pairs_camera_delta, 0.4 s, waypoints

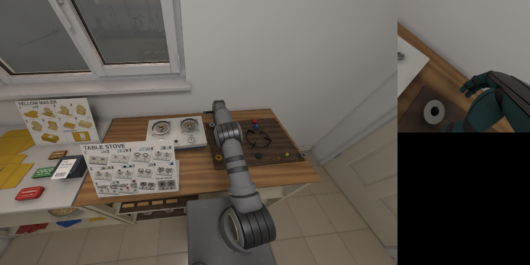R 112 -102 946, 0 66 75, 13 -75 65, 58, tips 12 4 104, 20 74 105, 5 75 105. Base. Head -6 49. Camera 755, 0 -66 -75

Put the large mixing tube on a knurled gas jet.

position x=-12 y=+41 z=+47 grip=-1 thumb thumb_x=+0 thumb_y=+0 thumb_z=+0 index index_x=+0 index_y=+0 index_z=+0 middle middle_x=+1 middle_y=+0 middle_z=-1 | base forward=+0 left=+0 turn_left=+0.0
